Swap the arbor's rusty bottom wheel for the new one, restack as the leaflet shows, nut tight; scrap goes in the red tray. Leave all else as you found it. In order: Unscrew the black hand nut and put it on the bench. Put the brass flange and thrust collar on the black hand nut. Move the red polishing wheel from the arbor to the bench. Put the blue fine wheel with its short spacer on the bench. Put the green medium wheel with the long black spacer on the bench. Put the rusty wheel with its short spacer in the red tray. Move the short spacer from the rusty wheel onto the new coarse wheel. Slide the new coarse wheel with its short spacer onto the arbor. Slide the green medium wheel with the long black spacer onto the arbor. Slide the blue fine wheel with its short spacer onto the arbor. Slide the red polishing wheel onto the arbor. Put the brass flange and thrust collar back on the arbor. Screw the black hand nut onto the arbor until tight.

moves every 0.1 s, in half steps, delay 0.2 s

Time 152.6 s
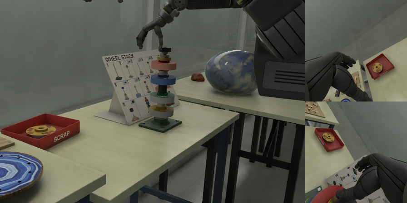C516 R498536579500600500400500509061t527503604i517577605m504577605r490576602l477578591e596488579 L464495503500600500595500470081t513510603i518411604m503410605r489410602l476412586e511452424

R561504503500482500500t485487500
R557504477500482500500t490479500
R545502454500484500500t498476500
R522500439500484500500t503481499
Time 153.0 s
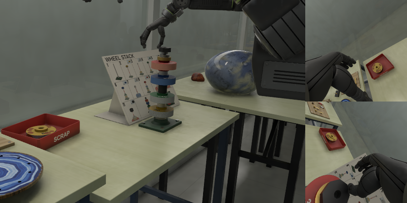C516 R503536584500600500400500500043t508521603i517577605m504577605r490576602l477578591e601493580 L464496504500600500595500470081t513510603i518411604m503410605r489410602l476412586e511452424

R496498435500484500500t507490500
R472500449500484500500t510496501
R456500465500484500500t512503502
R449500489500484500500t509508501
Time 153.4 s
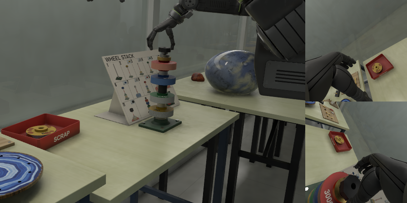C516 R508537576500600500400500490070t503494602i517577605m504577605r490576602l477578591e605496580 L465495504500600500595500470081t513510603i518411604m503410605r489410602l476412586e511452424

R450500510499486502500t503511501
R466500531499484502500t498510501
R483500546501484503500
R509500549501484503500t492503501
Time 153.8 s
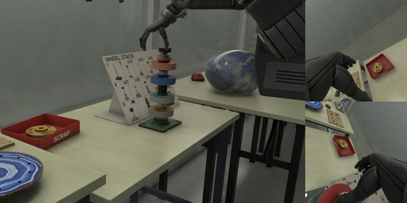C516 R501537573501600500402501482068t522496603i517577605m504577605r490576602l477578591e597489579 L465495504500600500595500470081t513510603i518411604m503410605r489410602l476412586e511452424

R531502546501484503500t490497500
R550504529500482500500t490491500
R562504508500482500500t487483500
R563506483500482500500t487476500
